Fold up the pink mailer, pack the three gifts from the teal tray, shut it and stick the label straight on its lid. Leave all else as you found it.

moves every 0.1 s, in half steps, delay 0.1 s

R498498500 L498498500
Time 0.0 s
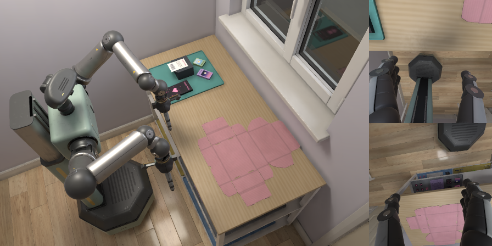C556 R460807387499600500468499595126t500425645i523574647m500574647r477574647e400724342 L455820473499600500532500405126t500576645i523426647m500426647r477426647e401733525

R498494500 L496494501
R496486501e502486502 L497486503e502488500
R497472503e504474501 L497474503e502476500
R497460503e504464501 L498462500e502466498
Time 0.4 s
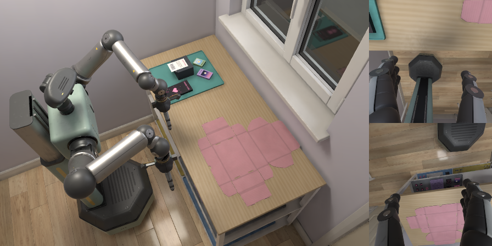C556 R460805387499600500468499595126t500425645i523574647m500574647r477574647e399723343 L455818473499600500532500405126t500576645i523426647m500426647r477426647e401731525

R498452500e501458504 L498452500e499458496
R498448500e499454506 L496448501e499456496
R496454501e503458503 L496454501e502460498
R496458501e504460501 L498458502e502460498
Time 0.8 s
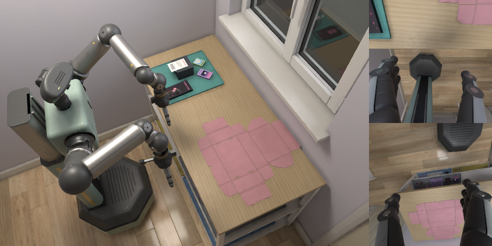C556 R460794387499600500468499595126t500425645i523574647m500574647r477574647e399714343 L455807473499600500532500405126t500576645i523426647m500426647r477426647e401723524

R498460500e504460501 L498460502e502462498
R498456502e503458503 L498458500e502460498
R497456503e503458503 L496458501e502462498
R496456501e502460502 L496458501e502462498
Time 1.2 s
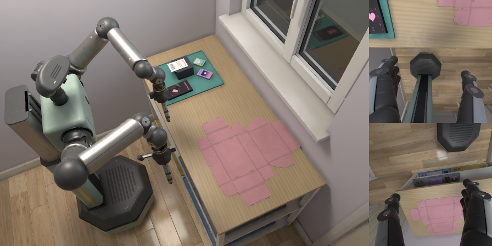C556 R460785388499600500468499595126t500425645i523574647m500574647r477574647e399705343 L455799473499600500532500405126t500576645i523426647m500426647r477426647e401714524

R496462501e504462501 L498462500e504464499
R498460500e504460501 L498460500e502462498
R498458500e505458503 L498458500e502460498
R496458501e504458501 L497458503e502460498
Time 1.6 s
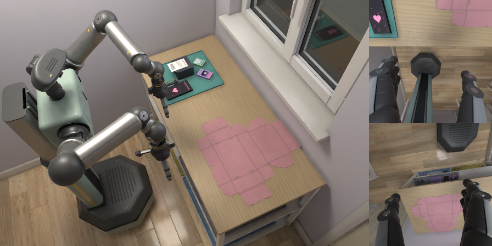C556 R460777387499600500468499595126t500425645i523574647m500574647r477574647e399696343 L455790473499600500532500405126t500576645i523426647m500426647r477426647e401705524

R497456503e504458501 L497456503e502460500
R497460503e506460501 L497462503e504462499
R498470500e508464498 L498470500e506466501
R498484500e508478498 L498482500e506480499
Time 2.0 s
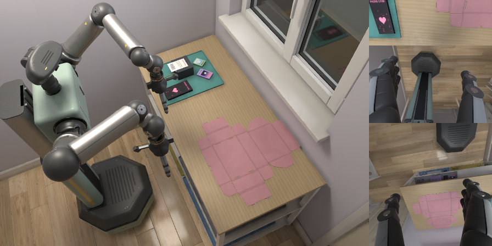C556 R460768388499600500468499595126t500425645i523574647m500574647r477574647e399687343 L455781473499600500532500405126t500576645i523426647m500426647r477426647e401696525

hold
hold
hold
hold
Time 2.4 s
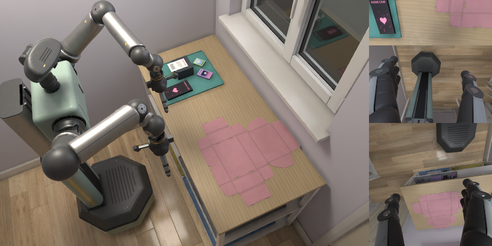C556 R461767387499600500468499595126t500425645i523574647m500574647r477574647e400684342 L455780473499600500532500405126t500576645i523426647m500426647r477426647e401693525

hold
B501498500
B503493501
R498498500 B507485502
